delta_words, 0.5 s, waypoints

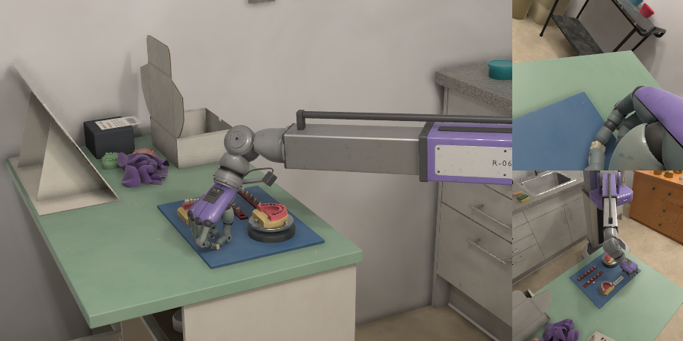R -104 807 1592, 0 100 0, -66 0 -75, 0, tips 18 36 103, 19 57 103, 6 35 81, -8 30 74, -18 32 66. Base. Camera 812, -1 37 93, 100 2 0

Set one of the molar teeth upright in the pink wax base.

R right 0 ccw 6t500501499i500499500m500500500r500500499l500500501 B500500500
